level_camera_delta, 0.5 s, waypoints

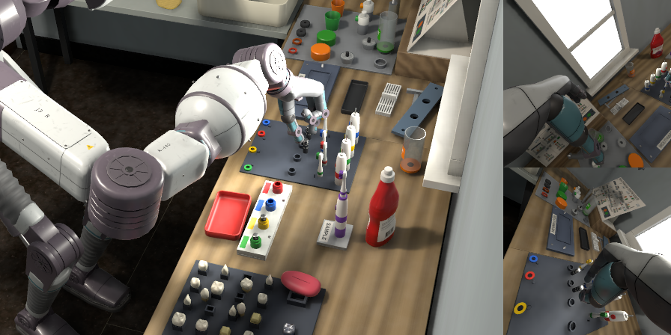R 100 1206 1404, 14 98 -15, 73 1 68, 9, tips 22 37 154, 23 79 155, 8 55 93. L 239 951 1745, 0 100 0, -83 0 55, 119, tips 21 13 152, 30 -130 154, 6 -130 154. Camera 1269, -1 68 73, 100 2 0

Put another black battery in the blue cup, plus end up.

R500519500499500500499t500500500i500500500m500500500 L500500500
